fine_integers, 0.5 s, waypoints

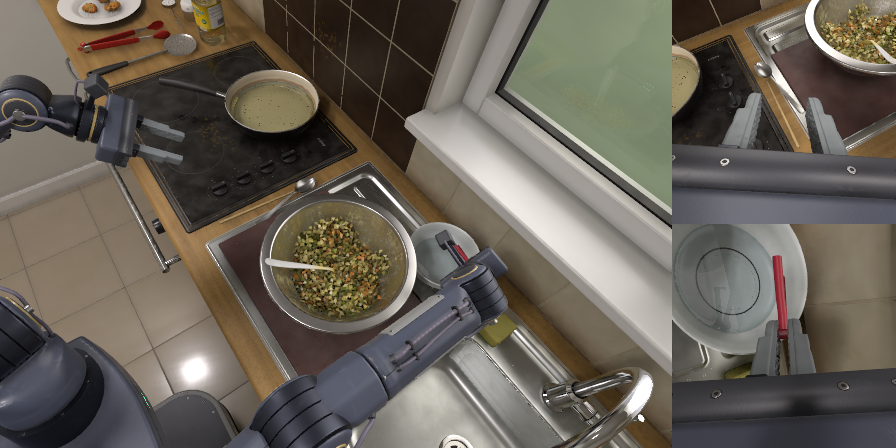R 831 -103 103, 62 30 -73, 77 -10 62, 7. L 441 358 246, 77 -34 -54, -49 -86 -16, 40. Camera 356 -211 798, 36 41 -84, 81 -58 7
83053,-10263,10300,19038,19217,10148,726,44129,35782,24637,25493,-7936,14465,4048

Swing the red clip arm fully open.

83091,-10332,10246,19029,19204,10154,500,42668,48036,25369,25703,-5777,14377,4048
